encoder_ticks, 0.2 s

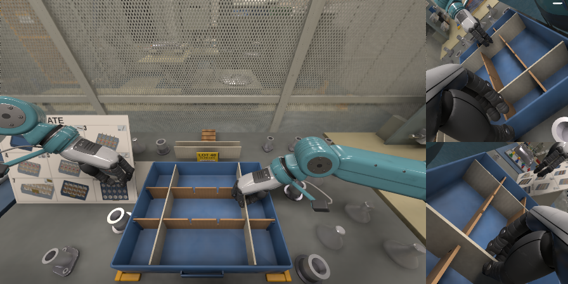R joints 79 55 -80 129 90 -51 -19, 358 -93 943, 0 9 -100, 5 99 9, 0, tips 15 39 124, 24 52 125, 6 53 125. L joints 81 77 -66 120 117 -72 -46, 378 260 1017, -1 0 -100, -7 100 0, 16, tips 15 -31 125, 23 -62 126, 6 -62 125. Torso joints 287. Base. Head 0 41. Camera 160 0 1350, 75 0 -66, 0 -100 0
2943,2676,1133,3513,3074,1466,1828,0,15,39,124,24,52,125,6,53,125,2974,2923,1299,3411,3376,1224,1525,16,15,-31,125,23,-62,126,6,-62,125,287,0,0,2048,2048,2519

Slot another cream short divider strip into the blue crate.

2927,2676,1114,3504,3054,1486,1815,0,17,58,116,21,43,121,5,44,121,2974,2923,1299,3412,3377,1224,1525,16,15,-31,125,23,-63,126,6,-62,125,287,0,0,2048,2048,2519
